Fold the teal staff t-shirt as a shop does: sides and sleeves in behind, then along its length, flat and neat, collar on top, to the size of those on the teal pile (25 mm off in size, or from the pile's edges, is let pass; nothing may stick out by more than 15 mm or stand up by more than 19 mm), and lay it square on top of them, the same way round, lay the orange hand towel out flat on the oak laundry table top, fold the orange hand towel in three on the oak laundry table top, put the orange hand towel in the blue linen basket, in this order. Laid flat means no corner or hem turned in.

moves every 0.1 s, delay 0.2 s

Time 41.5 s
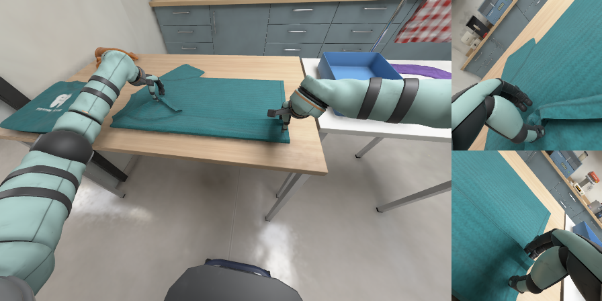C554 R543594345500600500515500599036t513515605i518563605m503564605e597532276 L422594392500600503485503401035t513485604i518437605m503437605e408561295 E509536

R502499510 L503497507508500498500
R502498510 L504498507508500498500
R503498511 L504498508509500499500
R503498512 L503497509510500499500
R502498513 L504496510510500498500
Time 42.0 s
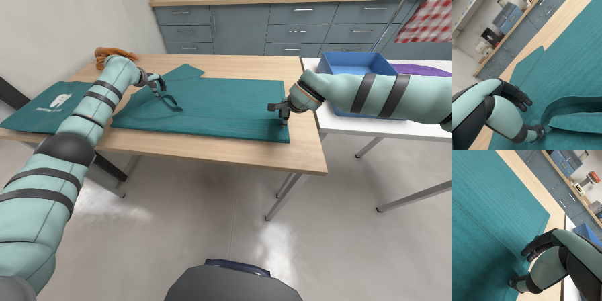C554 R544594351500600500515500599036t513515605i518563605m503564605e595533277 L424593397503598517486517403035t513485604i518437605m503437605e408564295 E509536

R503497514 L505496510510500498500
R503496514 L505495510510500499500
R502496512501499500500 L505493508510500499500
R502495508 L504492504509499499500
R502494505 L504492501507500499500
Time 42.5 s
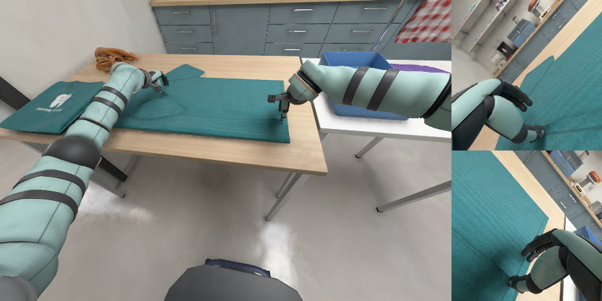C554 R545593359500600499515501599036t513515605i518563605m503564605e591535280 L426592405505593535486535408035t513485604i518437605m503437605e410566295 E509536

R504490503 L505489499
R506485501 L507485497
R509479499 L508480496499500500500
R511475498 L509477495
R511474498 L509476495499500500500
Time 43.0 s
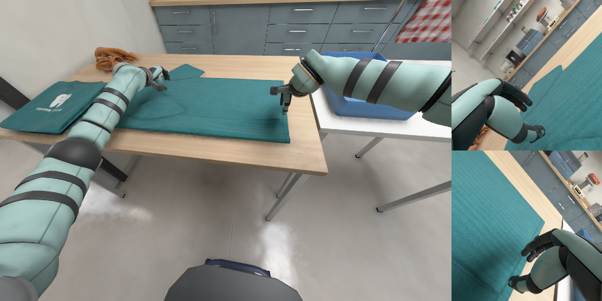C554 R547589363500600500514500599036t513515605i518563605m503564605e590534280 L428587407506590544487545411035t513485604i518437605m503437605e410567294 E509536

R510475498 L508477495
R509479498 L507482495499500500500
R507485498 L505487496
R504491498 L503491497
R501496498
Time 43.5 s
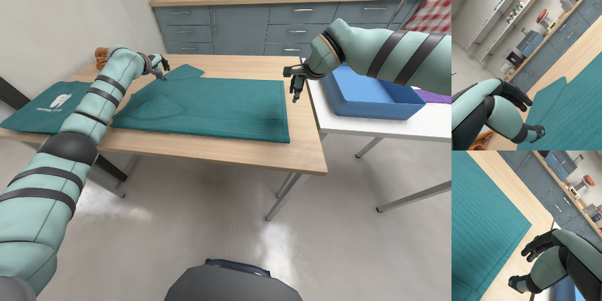C554 R552577362500600500514500599036t513515605i518563605m503564605e593527277 L432577405506590542487543410035t513485604i518437605m503437605e409563296 E509536

hold
hold
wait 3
L500499497
hold
hold
